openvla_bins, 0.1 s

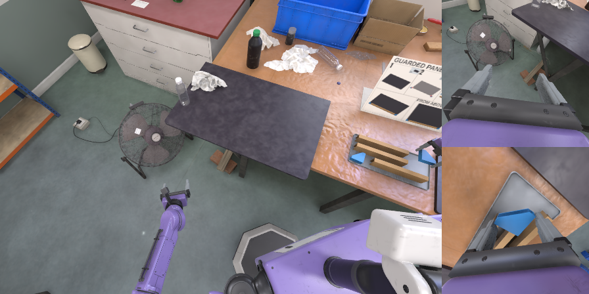R 962 47 951, 4 44 90, 36 83 -42, 81. L -206 177 946, -13 -48 87, 98 -17 5, 94. Base. Camera 1823, -4 -44 -90

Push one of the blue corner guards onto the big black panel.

107 130 124 128 121 114 192 128 128 128 128 128 128 255 128 128 128
